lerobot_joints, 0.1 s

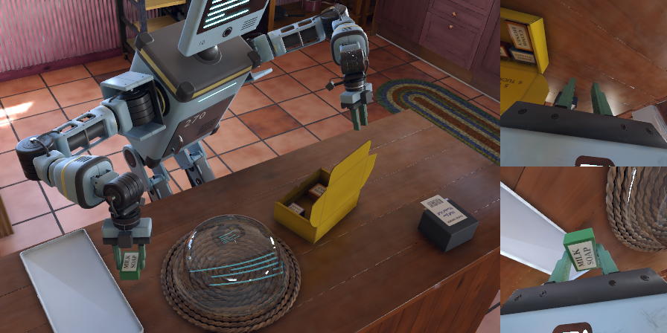R joints 133 90 -97 105 81 -91 58, 429 -569 99, 16 -15 -98, 70 71 1, 45. L joints 151 48 -111 104 96 -77 53, 558 256 192, 34 0 -94, 2 100 1, 30. Torso joints 397. Base. Camera 1181 -1027 1104, -50 60 -63, 74 67 5
{"right_j1.pos": 132.7, "right_j2.pos": 90.3, "right_j3.pos": -96.7, "right_j4.pos": 104.7, "right_j5.pos": 81.4, "right_j6.pos": -91.2, "right_j7.pos": 58.5, "right_grip.pos": 41, "left_j1.pos": 151.2, "left_j2.pos": 47.8, "left_j3.pos": -111.4, "left_j4.pos": 103.9, "left_j5.pos": 96.3, "left_j6.pos": -77.1, "left_j7.pos": 52.5, "left_grip.pos": 27, "t1.pos": 397.4, "forward.pos": 0.0, "left.pos": 0.0, "turn_left.pos": 0.0}

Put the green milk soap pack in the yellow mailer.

{"right_j1.pos": 131.8, "right_j2.pos": 90.2, "right_j3.pos": -94.5, "right_j4.pos": 114.0, "right_j5.pos": 83.2, "right_j6.pos": -92.7, "right_j7.pos": 61.8, "right_grip.pos": 40, "left_j1.pos": 151.2, "left_j2.pos": 47.8, "left_j3.pos": -111.4, "left_j4.pos": 103.9, "left_j5.pos": 96.3, "left_j6.pos": -77.1, "left_j7.pos": 52.5, "left_grip.pos": 27, "t1.pos": 397.4, "forward.pos": -0.1, "left.pos": 0.1, "turn_left.pos": 0.0}
